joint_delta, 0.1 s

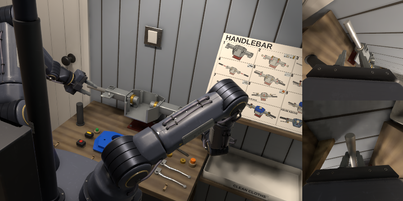R joints 31 53 -2 94 115 57 -73, 634 -307 141, 90 41 -16, -17 0 -98, 21. L joints 20 34 -4 106 85 28 -59, 573 255 164, 66 -44 -60, 39 -48 79, 40. Torso joints 560. Base. Camera -473 -458 850, 81 31 -50, 40 -91 9

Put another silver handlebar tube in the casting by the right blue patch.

R484501511523532496469479 L503494469482351562466512 B500500500
